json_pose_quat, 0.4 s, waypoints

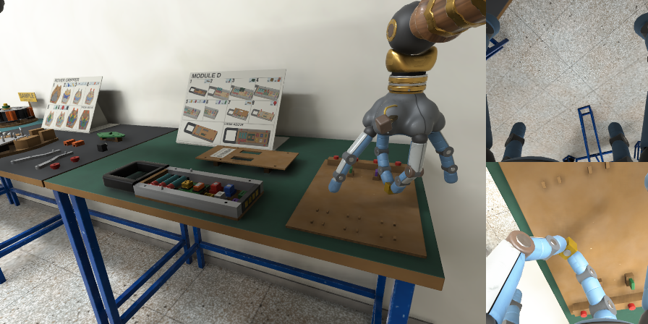R 560 -516 51, 0 0 -100, 89 46 0, 10, tips 0 -15 178, 120 0 175, 0 15 178, -119 0 175. L 249 867 217, 0 0 -100, 0 -100 0, 195, tips 0 110 179, 110 0 179, 0 -110 179, -110 0 179. Base. Camera -25 -467 306, 84 41 -35, 42 -91 -6
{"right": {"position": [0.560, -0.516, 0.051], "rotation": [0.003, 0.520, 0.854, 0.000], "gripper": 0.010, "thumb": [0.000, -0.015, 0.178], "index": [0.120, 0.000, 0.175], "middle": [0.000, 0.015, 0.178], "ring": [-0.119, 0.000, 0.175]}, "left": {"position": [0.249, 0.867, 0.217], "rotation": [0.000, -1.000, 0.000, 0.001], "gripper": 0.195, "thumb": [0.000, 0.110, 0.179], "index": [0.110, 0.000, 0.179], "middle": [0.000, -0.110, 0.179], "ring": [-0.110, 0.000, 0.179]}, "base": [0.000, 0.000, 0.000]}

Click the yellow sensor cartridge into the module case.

{"right": {"position": [0.538, -0.436, 0.066], "rotation": [0.001, 0.416, 0.909, 0.000], "gripper": 0.000, "thumb": [0.000, 0.000, 0.169], "index": [0.116, 0.000, 0.177], "middle": [0.000, -0.006, 0.165], "ring": [-0.116, 0.000, 0.176]}}
